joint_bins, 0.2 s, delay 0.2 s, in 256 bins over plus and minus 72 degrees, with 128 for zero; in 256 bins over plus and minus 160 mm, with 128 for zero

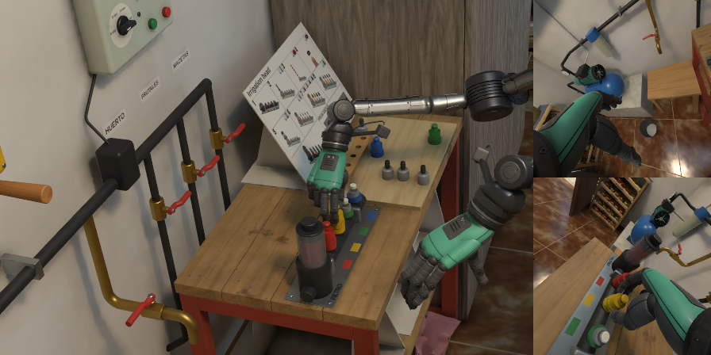R joints 47 32 -29 66 73 -76 -61, 582 -228 854, 2 -2 -100, 38 93 -1, 32, tips 15 23 124, 23 70 126, 7 70 126, -10 41 65, -22 40 58. L joints 54 86 -36 132 67 -81 55, 428 305 1075, 0 0 -100, -99 -17 0, 96, tips 15 12 123, 21 -106 124, 4 -106 125, -13 -107 122, -28 -104 102. Torso joints 284. Base. Camera 594 1346 1970, 7 -84 -54, -99 -1 -11

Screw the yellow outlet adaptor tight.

129 128 128 126 128 127 127 84 128 128 128 128 128 128 128 128 128 128 128 128 128 128 128 128 128 128 128 128 128 128 255 128 128 128 128 128 128 128 128 128 128 128 128 128 128 128 128 128 128 128
